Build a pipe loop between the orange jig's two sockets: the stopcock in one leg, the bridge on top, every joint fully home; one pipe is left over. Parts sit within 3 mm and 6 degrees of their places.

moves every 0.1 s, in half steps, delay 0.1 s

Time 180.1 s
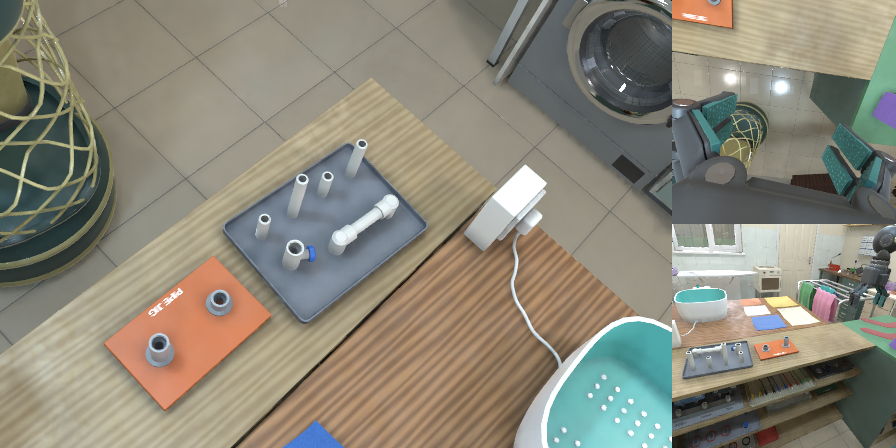C560 R403696330500600500419500441112e287628362

hold
B500500504
B500500515
R502500501 B500500530
R506500502 B500500544
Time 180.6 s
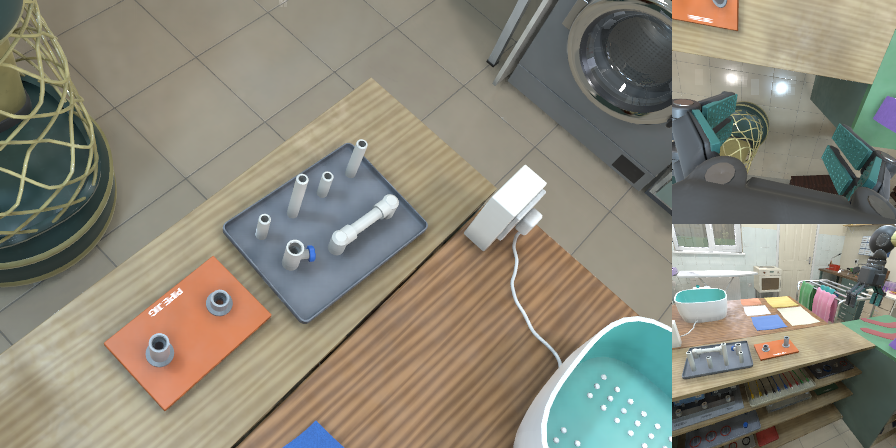C560 R408696332500600500421500438112e290628361

B500500555
R505500503 B500500563
B500500569
B500500571
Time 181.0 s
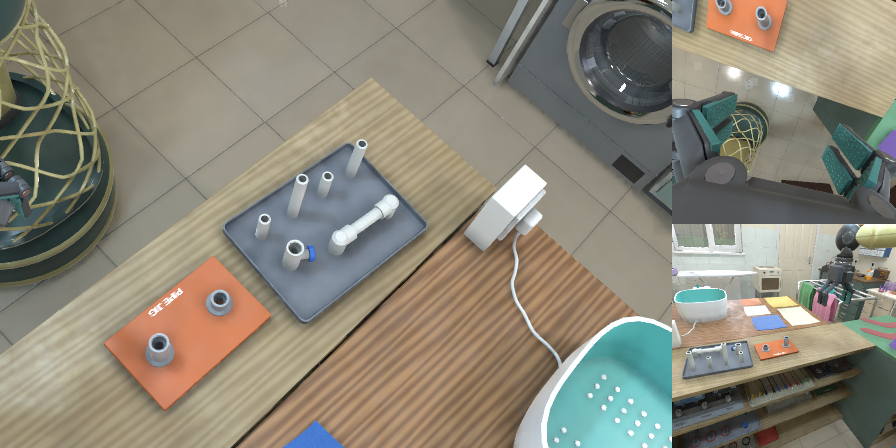C560 R438696342500600500433500425112e315627351

B500500570
B500500566
B500500558
B500500546
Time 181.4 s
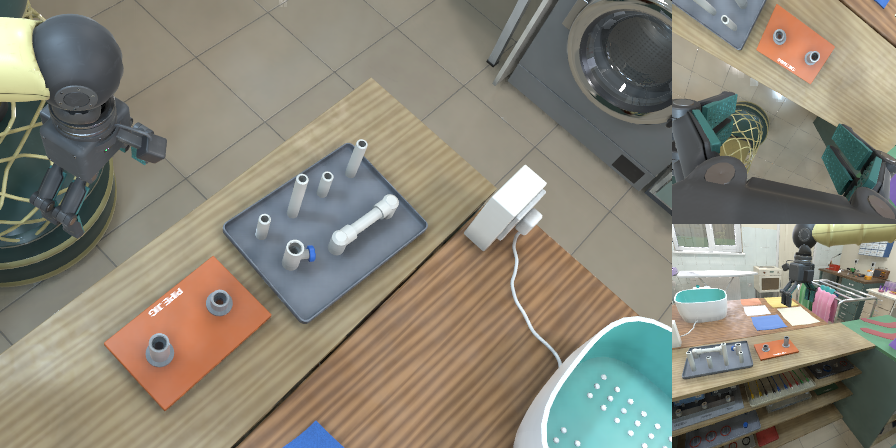C560 R473696364500600500452500412112e355627344

R498498499 B500500533
R497498498 B500500519
hold
R496500499
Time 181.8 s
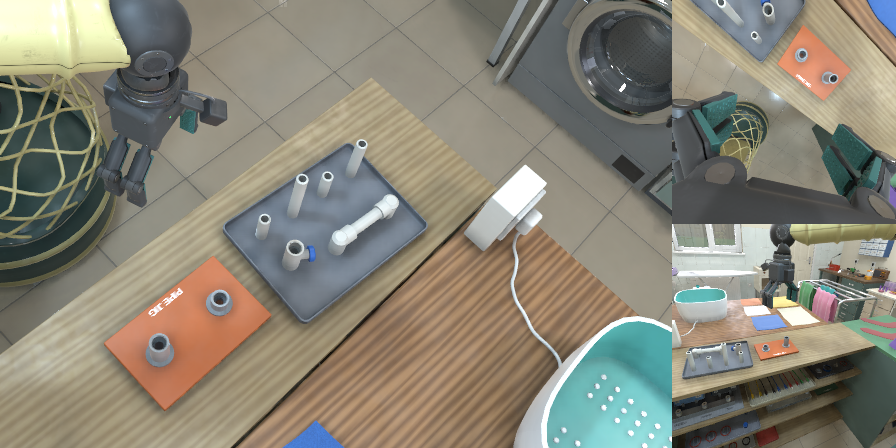C560 R482696371500600500458500409112e365627344

hold
hold
hold
R520512510500500500460
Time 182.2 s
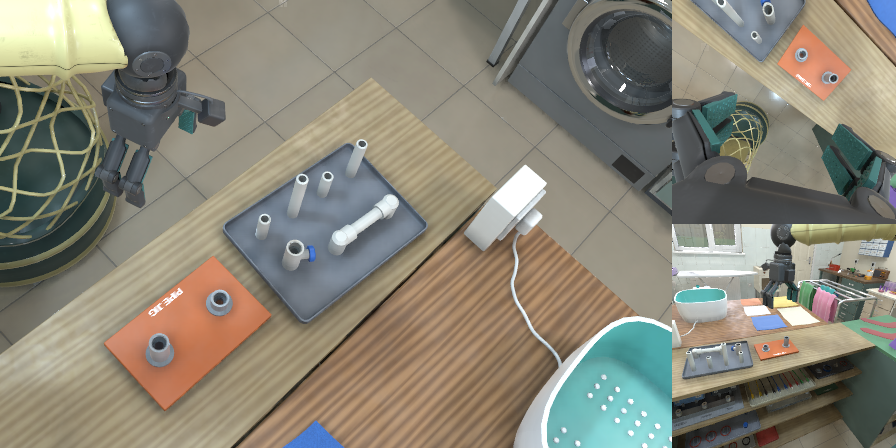C560 R482696371500600500458500409112e365627343

R540526519500500500460
R564542530500500500460
R578550538500500500460e588498519
R583554542500500500469e596502522
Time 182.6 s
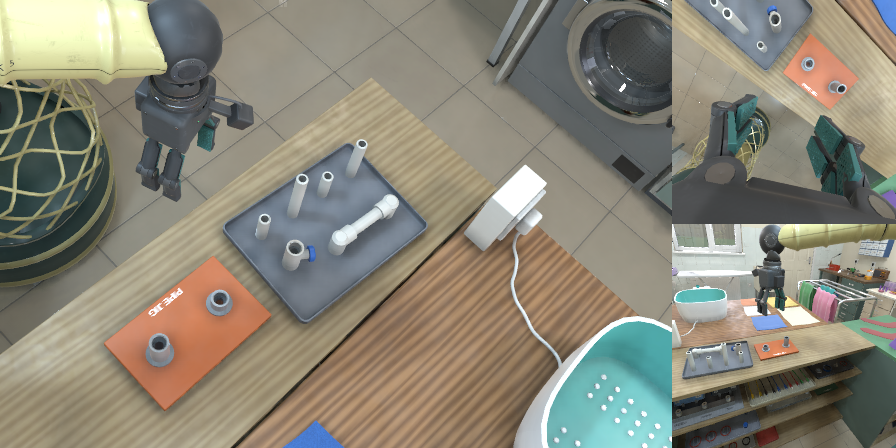C560 R492703376500600500458500409067e374626346

R585556541e598506525
R585558541e597510527
R587558542499500497500e596514529
R587556542e595518531
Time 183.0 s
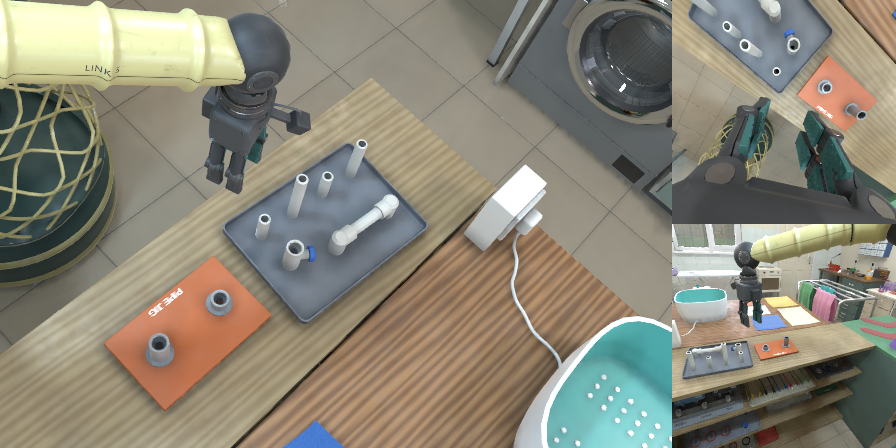C560 R510716384499600500458500409046e396627352

R585556541e594524532
R584558540e591528533
R578560538e584532533
R560554529e565530525
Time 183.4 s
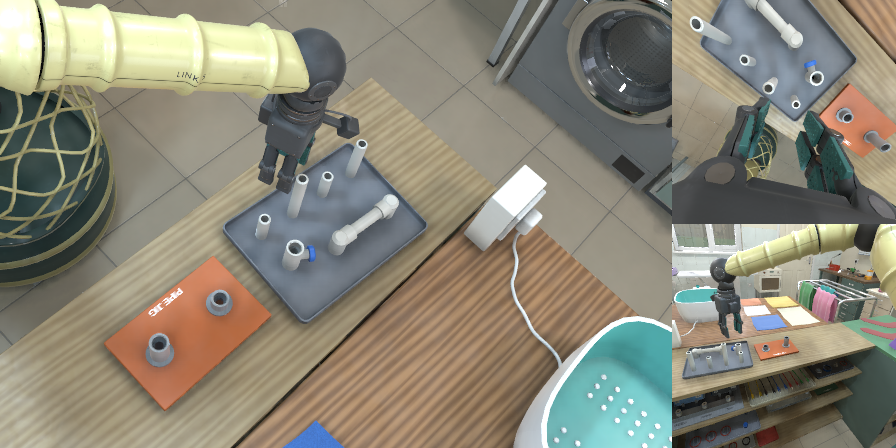C560 R529729393499600500458499409046e418632359

R537544517
R516522508
R505506503
hold
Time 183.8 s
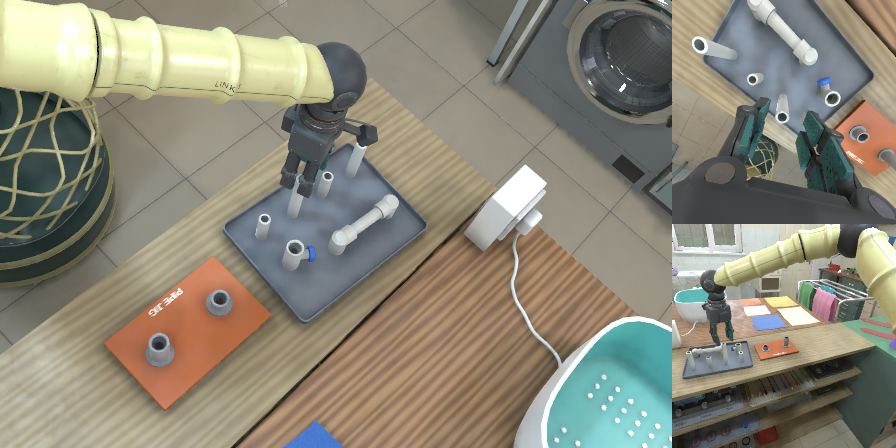C560 R536737397500600500458500409046e428637363

hold
hold
R500514500
R502530501
R503540502
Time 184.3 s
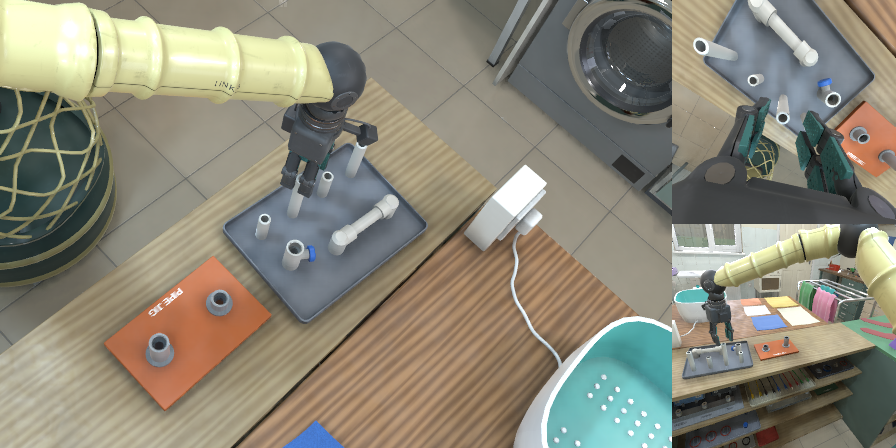C560 R536738397500600500458500409046e429638363

R503538502e512518496
R499534502e510520492
R498530499
R500516500
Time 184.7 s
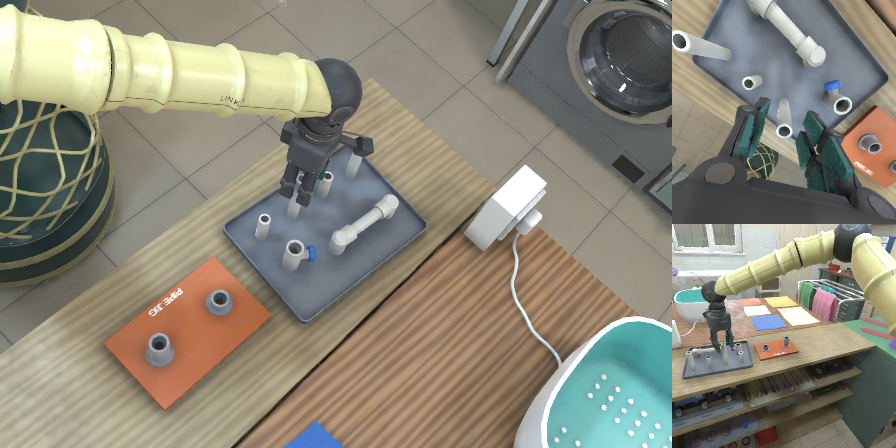C560 R537746397500600500458500409046e431641363

hold
hold
hold
hold
